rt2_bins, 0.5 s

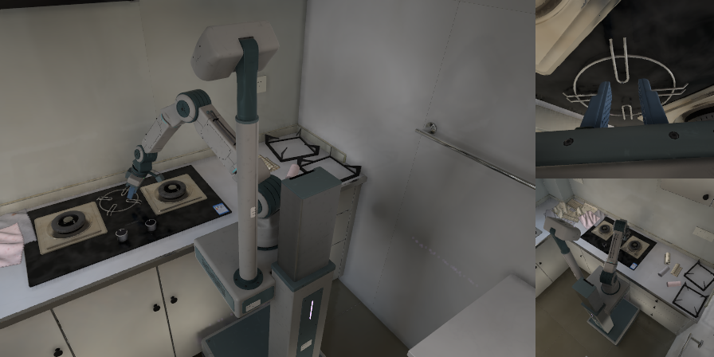R 633 293 54, 27 32 -91, -77 64 0, 30. Base. Camera -724 538 996, 68 -47 -56, -56 -83 2

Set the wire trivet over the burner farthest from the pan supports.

0 129 126 121 128 128 128 186 128 128 128
